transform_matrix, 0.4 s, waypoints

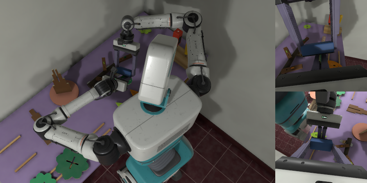R 397 -93 222, -34 33 -88, 88 44 -18, 89. L 386 -105 163, 24 -74 -63, -88 -44 18, 3. Base. Camera -269 353 1422, 38 -31 -87, -60 -80 2
right matrix: -0.324 0.882 -0.342 0.397 0.837 0.436 0.331 -0.093 0.441 -0.179 -0.879 0.222; gripper: 0.089
left matrix: 0.408 -0.880 0.242 0.386 -0.512 -0.440 -0.738 -0.105 0.756 0.177 -0.630 0.163; gripper: 0.003
base: 0.000 0.000 0.000

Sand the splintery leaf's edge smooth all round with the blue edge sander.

right matrix: -0.322 0.879 -0.352 0.395 0.830 0.441 0.341 -0.096 0.455 -0.182 -0.872 0.213; gripper: 0.079
left matrix: 0.416 -0.879 0.233 0.386 -0.528 -0.443 -0.725 -0.107 0.740 0.179 -0.649 0.162; gripper: 0.000
base: 0.000 0.000 -0.001
